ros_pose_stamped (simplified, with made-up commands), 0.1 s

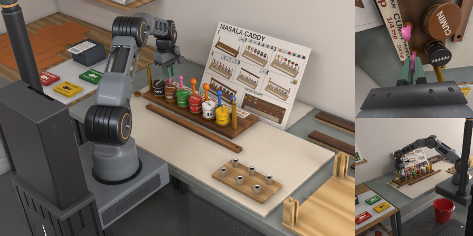R 562 275 109, 1 0 -100, -100 1 -1, 9. Base. Camera -656 -1101 1096, 56 62 -55, 70 -71 -9
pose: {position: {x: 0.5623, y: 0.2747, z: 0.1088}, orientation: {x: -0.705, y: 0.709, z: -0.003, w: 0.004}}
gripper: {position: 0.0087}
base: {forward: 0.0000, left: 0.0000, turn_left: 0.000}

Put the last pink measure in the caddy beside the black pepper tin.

pose: {position: {x: 0.5624, y: 0.2747, z: 0.1087}, orientation: {x: -0.705, y: 0.709, z: -0.002, w: 0.004}}
gripper: {position: 0.0297}
